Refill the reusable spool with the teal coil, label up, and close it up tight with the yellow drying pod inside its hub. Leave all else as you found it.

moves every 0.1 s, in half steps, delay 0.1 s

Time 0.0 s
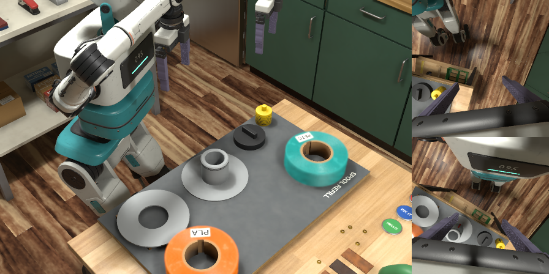C543 R474737574500600500540500592128e430683515 L547756648500600500540500592128e495692701

hold
B503500495
B510500482
B520499466
L504502495 B529499452
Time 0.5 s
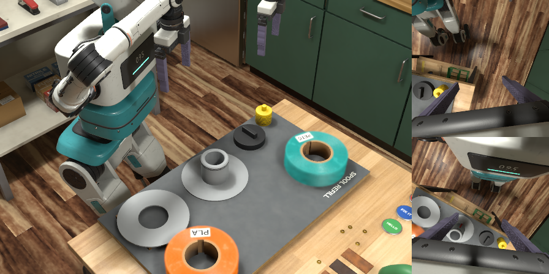C543 R475737571500600500543500590128e430683513 L551756642500600500543500590128e498692699

B536498441
R501500498 B539498435
R499500498 B539498434
L499500498 B536498439
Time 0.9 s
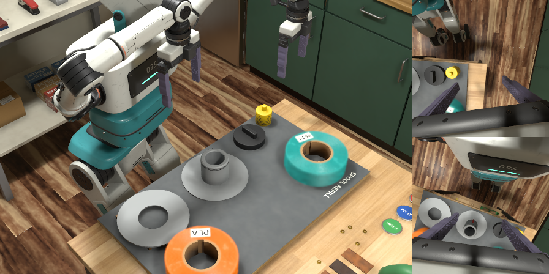C543 R480737552500600500559500581128e425683504 L567756607500600500559500581128e524692675

B530498448
L499498502 B522499462
B513500478
hold
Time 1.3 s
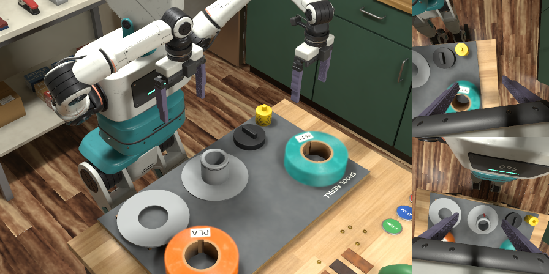C543 R481737537500600501570499572128e419684497 L575756579500600501570500572128e544692649

R501498504 L500500506
hold
hold
R501502498 L501500498
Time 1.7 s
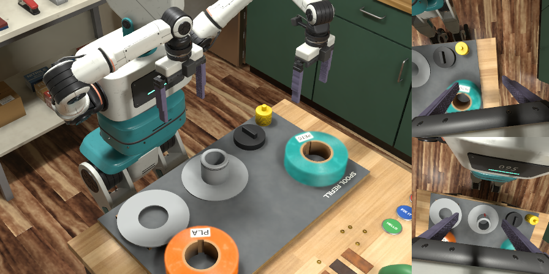C543 R480737537500600500570500571128e418683497 L575756579500600500570500571128e546692648

hold
hold
hold
R519510499504514499500 L501514519499482498500
R540520497509528496500 L501528540496460493500
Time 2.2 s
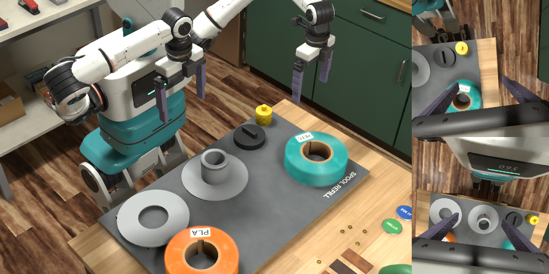C543 R481737537500600500570500571128e418683497 L575756579500600500570500571128e546692648

R557528498512540495500 L505538556490444491500
R570534498515550492500 L509544563486434492500
R574536495515554492500e523508500 L515546563481430492500
R575536493515552492500e522506502 L523544555474432495500
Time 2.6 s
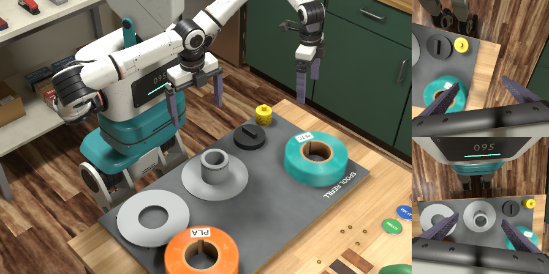C543 R492743536505600509588492548128e423686496 L576764590507600495537502593128e543697663

R570532496515548492500e521508500 L531536536468444497500
R564530496513544491500 L536528519465456500500
R564530494513544491500 L540518499461466505500
R571532494515548492500 L545510474457480510500
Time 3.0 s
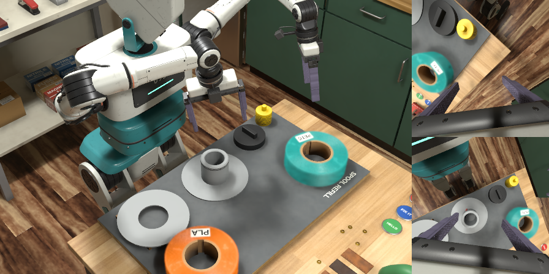C543 R508750535515598516598484511128e429688496 L583772598516596476495525597128e542717683

R573534492515550492500 L546502455461494513500
R565530492514546494500 L540498449471502514500
R556526494512540493500e522504511 L535490446479506515500
R554524493510538493500e519502512 L531488438485508514500
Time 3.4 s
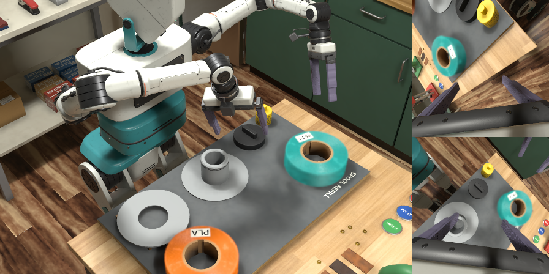C543 R523757534526595519594480473128e435690497 L592773590510586451483550585128e544729684

R554524493510536495500e522504511 L526490433491508516500
R550524492510534495500e522504511 L521490427495510517500
R556526494512538493500e525506516 L518492416505508518500
R567530491515548492500 L514498402517502522500e542464350
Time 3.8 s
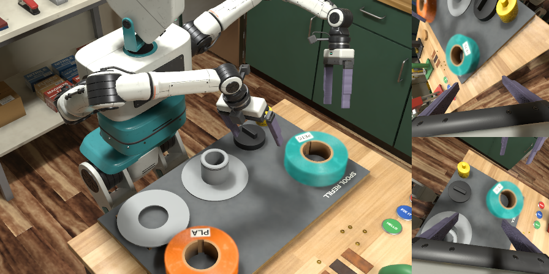C543 R535763533535592518582480446128e440691500 L598771577495583444481554582128e550713669

R572534488515552492500 L506506395529494521500e537486332
R572532490515550492500 L498514401542486519500e521504323
R561528491512542493500 L492516421544482513500e506520339
R544520492510532495500 L490514449532484505500e502530392
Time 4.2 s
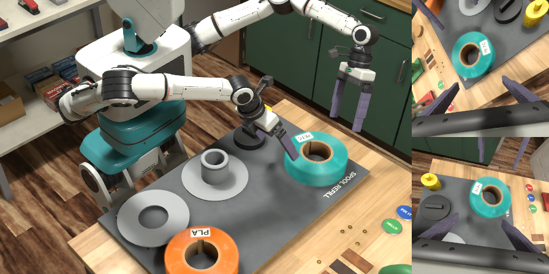C543 R550770531545588514555485418128e448693506 L600772555482591463471531590128e558709632

R533514495506522495500 L493508473521488500500e505542449
R519506499503512497500 L498502491e509532482
R506502500 L502502499502498499500
hold
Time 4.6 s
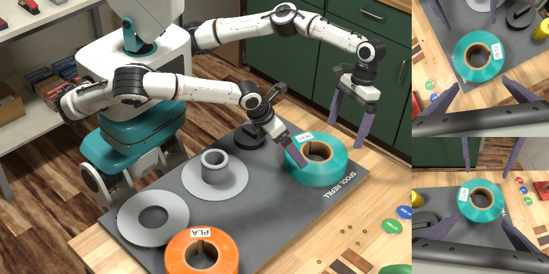C543 R558773530550586510539488409128e453695510 L598774548482596479462513592128e559716616

hold
R500518500 L500518500
R500540500 L500538500500498500500e503502505
R499558502 L501556498e499498502
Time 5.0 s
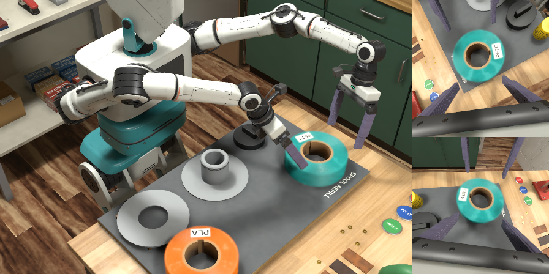C543 R558775530550586510539488409128e453695509 L599775548483596479462513592128e559717617

R500562500498500499500 L501560498e500500500
R500554500 L498554499e502506501
R501540502 L498540501e501504502
R509520505 L491522495500498500500e501500502
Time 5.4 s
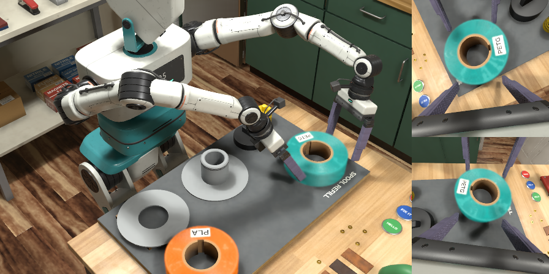C543 R558788530550586509539487409128e457700510 L598789547483596479461513591128e559717617

R517506507 L484506491e501496502
R521500508 L482500491e499494502
R518500509e512516503 L483500493e499496502
R512500508e507512498 L487500494
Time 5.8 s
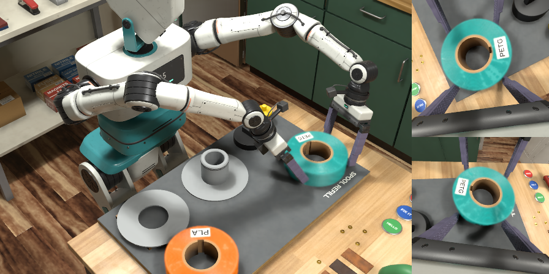C543 R561790531550586509539487409128e459702511 L596791546483596479461513591128e559717617

R512496508e504506499 L487496494
R512476508e497500495 L487478494499502504500
R512452508e491492495 L487452494
R509424505 L486426492e497490497
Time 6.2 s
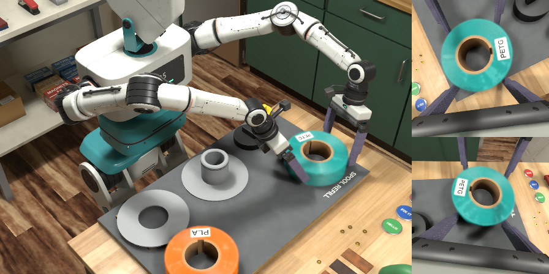C543 R561789531548587509539487409128e460703510 L596789546485597480460513591128e559715618

R503410503 L479414492e498492501
R487412500502496494500 L460416493498500506500e493478510
R464424496502494494500 L436426490498496506500e489464524
R438448490502490494500 L410450488499494504500e490464541
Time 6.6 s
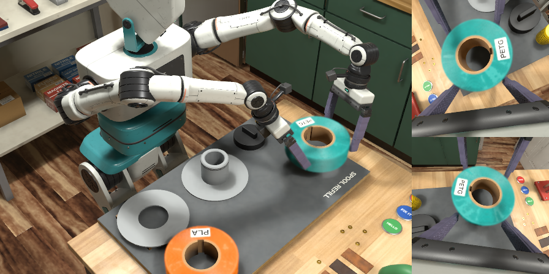C543 R559773531548587509539487409128e455697510 L594773546485597480460513591128e558711619

R420472487502488494500 L391472487497492503500e490466549
R414488487501488496500 L383488486496490505500
R412492489503486497500 L381494488496490505500
R412494489503486497500 L381496488498490506500
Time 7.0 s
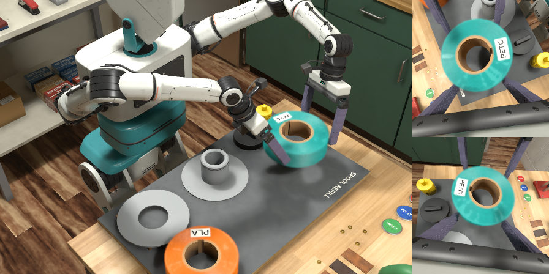C543 R541767526548587512546487412128e438689501 L575767544487597479453513587128e555703629

R410494488503488497500 L381496486496490505500
R410496488503488497500 L381496486496490507500
R412496489503488497500 L381494486496490507500e495490503
R412496487503486497500 L382494484496490505500e495490496
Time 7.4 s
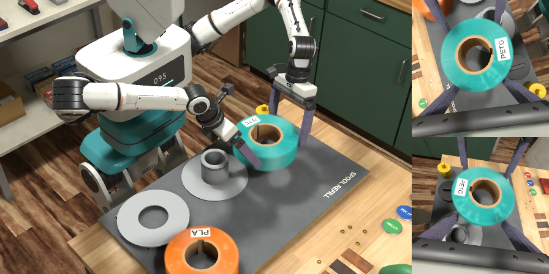C543 R517767521547587518555487418128e413690489 L549768543489597478444512582128e551697632

R414496489503486497500 L384496485496490505500e491488489
R415498490503488497500 L386494485494490505500e491490483
R421496491503488497500 L394494485494492505500e488486478
R439496495502490499500 L413494485494494505500e494492477
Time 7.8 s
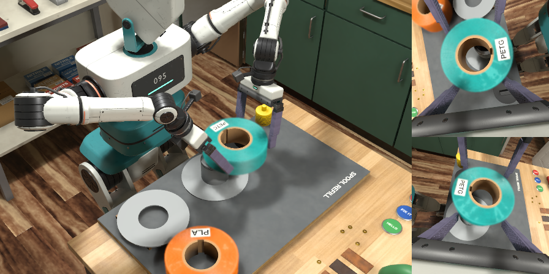C543 R500767517545587521562487422128e398695484 L529768541491597477437512577128e549694630

R461498499502494499500 L435494487494496505500e508512481
R484498506 L462494489e512518489
R502496509503498497500
hold
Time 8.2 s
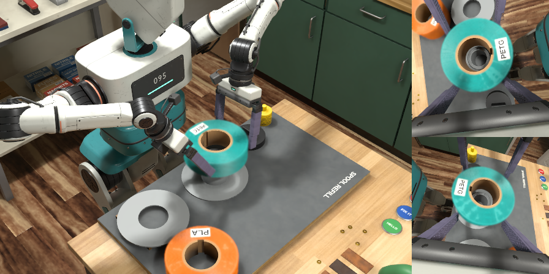C543 R488767515544587523565487425128e386700483 L517768540493597477434512574128e549694626

R508496509
R508498509 L489496488
R507506506 L487504488
R505518506 L485514487e510518493
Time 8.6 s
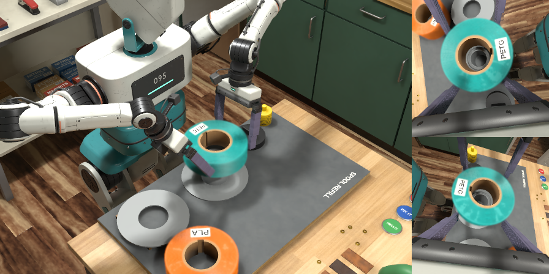C543 R488768515543587523565487425128e386700483 L517769540492597477434512574128e549694626

R505526506e503524484 L485522487e515522492
R506530508 L489526488
R508540509 L489540488
R508548509e511526484 L488550490e515526490
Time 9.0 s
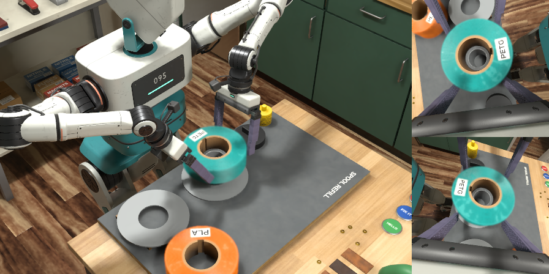C543 R488775515544587523565487425128e387703481 L516775540492597477434512574128e551697624

R508552509e512534481 L488550490e518532489
R508550509e513530483 L488548490e516532488
R508538509e512522487 L488536490e513526491
R510524509e509520490 L490522491e510520495
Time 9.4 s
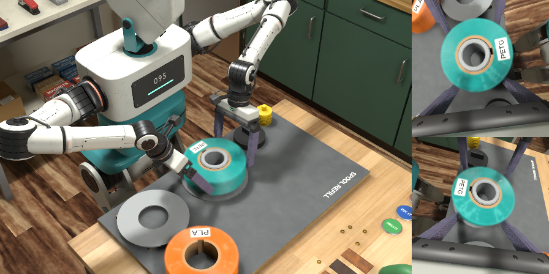C543 R488787515543587523565487425128e389709477 L516787540492597477434512574128e554702621

R510510509 L491508489
hold
hold
R498494499 L501496498
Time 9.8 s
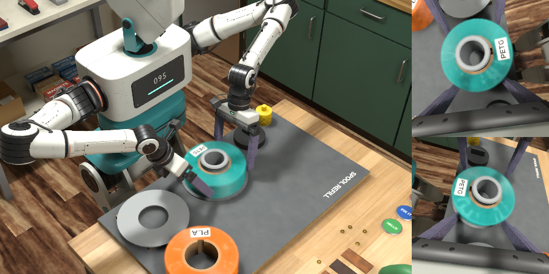C543 R488789515543587523565487425128e390711476 L516790540492597477434512574128e555705620

R488486492e470526497 L508488507
R488458490e467522499 L512456510
R495428496e477498506 L507424506
R499410498e486480511 L507404506498496499500
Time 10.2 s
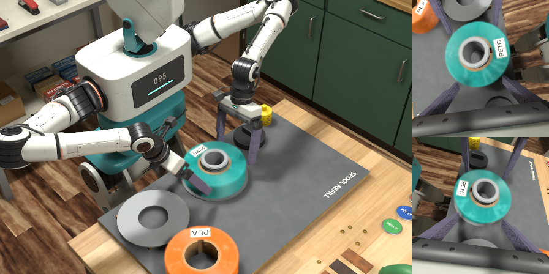C543 R486782513545586525566487426128e385714476 L518783541490596475434513574128e555705625

R500414500e492476512 L513402514496492499500
R499444502 L530416534493482496500
R501478502 L545434551489472495460
R502494501 L554444564487468494460
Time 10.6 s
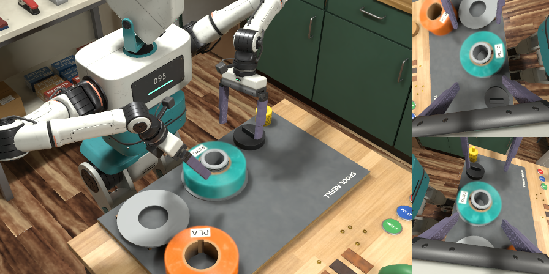C543 R486767513545586525566487426128e383710478 L522763547495595469427518566128e552699635

L557448569487466496460e495526603
L556452573489464501460e497540597
L555456577490464505460
L554458578491466508460
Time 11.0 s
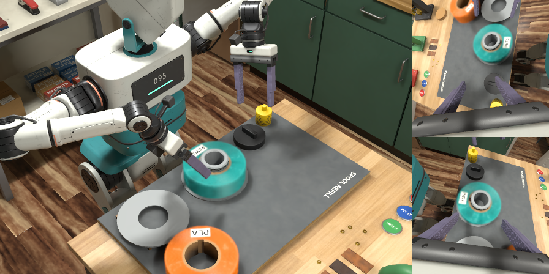C543 R486767513545586525566487426128e383710478 L534752562506591460413524543088e551704658

L554462580494466513460e474536582
L550468577495468515460e465526575
L544472576495470515500e464526565
L540482570497472516500e470530554
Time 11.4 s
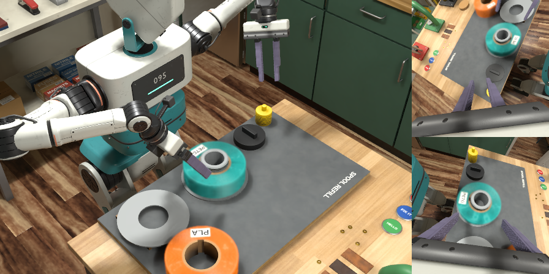C543 R486767513545586525566487426128e383709478 L545744580507589456403517519035e545713676

L537490567499476518500e472528544
L531498559501480519500e477526537
L520510545502486515500e486528525
L511522533502490513500e492530519
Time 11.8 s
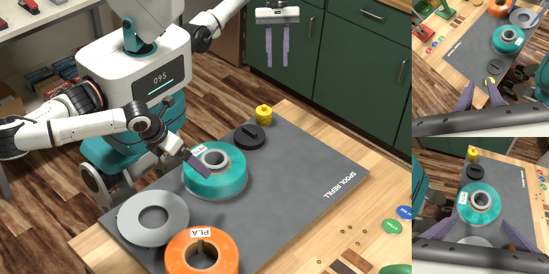C543 R486767513545586525566487426128e383710478 L552742593502589454400503502035e539721686

L509524528501492511500e494530515
L507524527501494511500e494530513
L497536516502500509500e484516518
L484556497501510504500e470492524
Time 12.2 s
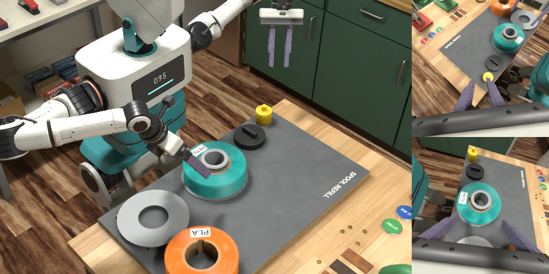C543 R486767513545586525566487426128e383710478 L553748599496589454400494498035e538729690

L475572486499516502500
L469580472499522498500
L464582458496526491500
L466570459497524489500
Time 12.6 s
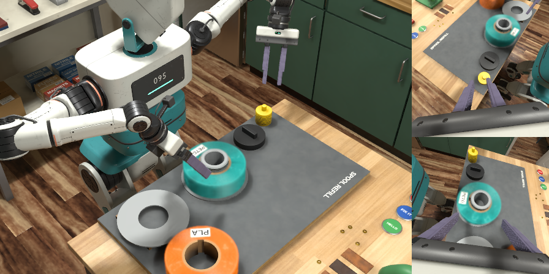C543 R486767513545586525566487426128e383710478 L547764594490588454401495512035e533728693

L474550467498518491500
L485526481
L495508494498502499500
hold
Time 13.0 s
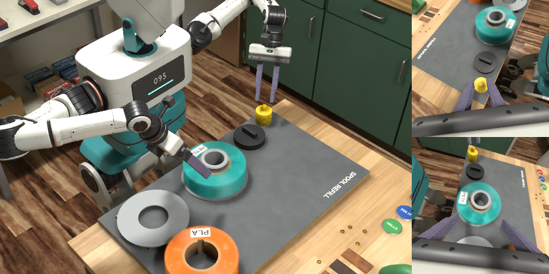C543 R486767513545586525566487426128e383710478 L542773588490588454403500522035e537731691

hold
hold
L515500492500506500500
L532500484500512500500
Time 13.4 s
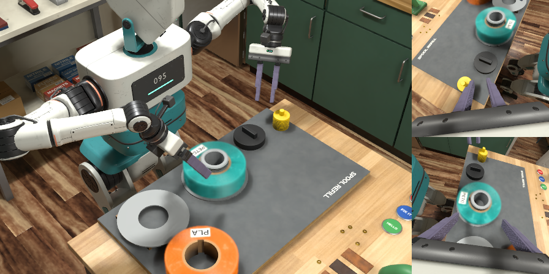C543 R486767513545586525566487426128e383710478 L544773588489588454403501524035e538731690

L549500477500518500500
L555500475502520501500
L546502478502516501500
L532500482501512498500
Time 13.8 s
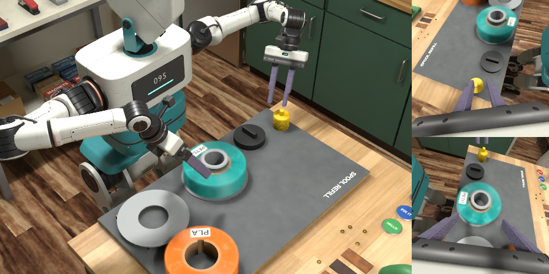C543 R486767513545586525566487426128e383710478 L553773583482588456407499536035e548743681

L517500492501506498500
L505500497
hold
hold
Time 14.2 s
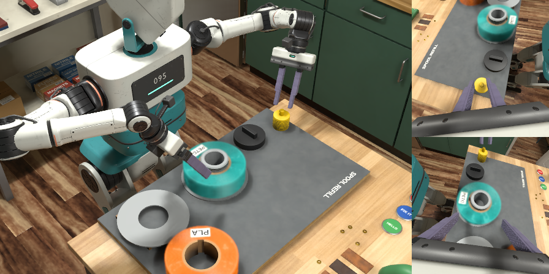C543 R486767513545586525566487426128e383710478 L556773582481588457408500540035e552749675

L499514502
L499528502
L499532502
L499528502
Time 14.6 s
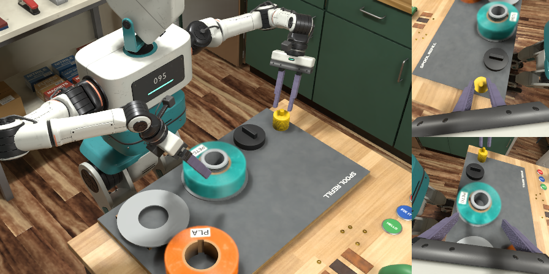C543 R486767513545586525566487426128e383710478 L556778582482588457408500540035e550747678

L498516501
hold
L500500500
L502500501500500500473
hold
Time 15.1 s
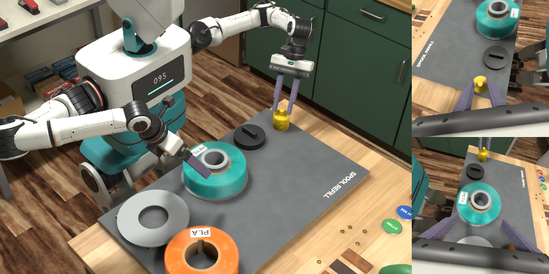C543 R486767513545586525566487426128e383710478 L556780582482588457408500540035e549747679

L500500500
hold
hold
hold
